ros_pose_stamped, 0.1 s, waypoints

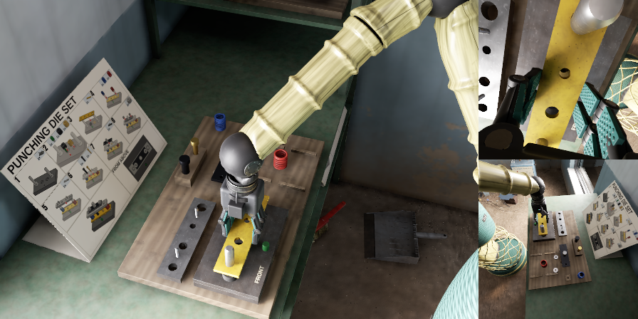R 627 -71 108, 0 0 -100, -100 -6 0, 56. Camera 354 596 1080, 27 -64 -72, -93 -37 -1
pose: {position: {x: 0.6266, y: -0.0707, z: 0.1081}, orientation: {x: 0.729, y: -0.685, z: -0.001, w: 0.000}}
gripper: {position: 0.0558}

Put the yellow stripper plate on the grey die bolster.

pose: {position: {x: 0.6266, y: -0.0707, z: 0.0881}, orientation: {x: 0.732, y: -0.681, z: 0.003, w: 0.002}}
gripper: {position: 0.0659}
